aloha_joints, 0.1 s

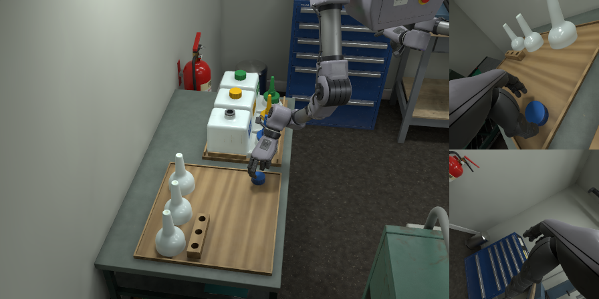R joints -47 32 135 137 30 -135, 309 -300 329, 56 -32 -77, 83 26 49, 96, tips 15 -12 123, 26 105 124, 5 106 125, -16 106 122, -40 102 103. L joints -38 8 83 -24 -70 141, 24 428 73, 0 0 -100, 56 -83 0, 66, tips 15 -6 124, 24 -87 126, 5 -88 125, -11 -40 66, -27 -38 59. Torso joints 790. Base. Camera -1146 997 1234, 73 -27 -63, -36 -93 -1
[-0.666, 0.139, 1.443, -0.412, -1.226, 2.462, 0.69, 0.015, -0.006, 0.124, 0.024, -0.087, 0.126, 0.005, -0.088, 0.125, -0.011, -0.040, 0.066, -0.027, -0.038, 0.059, -0.828, 0.565, 2.359, 2.394, 0.526, -2.358, 1.00, 0.015, -0.012, 0.123, 0.026, 0.105, 0.124, 0.005, 0.106, 0.125, -0.016, 0.106, 0.122, -0.040, 0.102, 0.103, 0.790, 0.000, 0.000, 0.000]

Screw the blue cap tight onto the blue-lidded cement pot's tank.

[-0.659, 0.136, 1.428, -0.415, -1.219, 2.463, 0.69, 0.015, -0.007, 0.124, 0.024, -0.087, 0.126, 0.005, -0.088, 0.125, -0.011, -0.040, 0.066, -0.027, -0.037, 0.059, -0.828, 0.566, 2.359, 2.394, 0.526, -2.357, 1.00, 0.015, -0.012, 0.123, 0.026, 0.105, 0.124, 0.005, 0.106, 0.125, -0.016, 0.106, 0.122, -0.040, 0.102, 0.103, 0.789, 0.000, 0.000, 0.000]
